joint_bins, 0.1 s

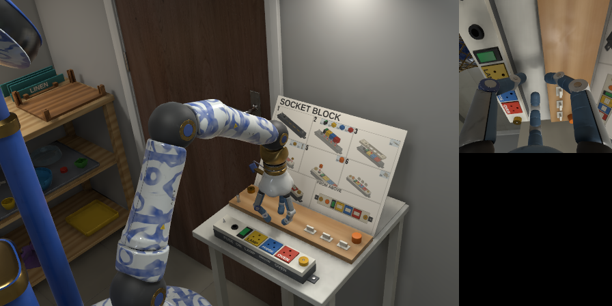R joints -27 27 -13 99 7 56 35, 506 134 75, -1 -1 -100, 91 -41 0, 36, tips 0 -26 147, 22 13 147, -23 13 146. Torso joints 495. Base. Camera -102 -731 934, 41 75 -52, 84 -53 -10

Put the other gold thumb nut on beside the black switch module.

129 135 139 117 122 131 98 64 128 128 128 128 128 128 128 128 128 128 128 128 128
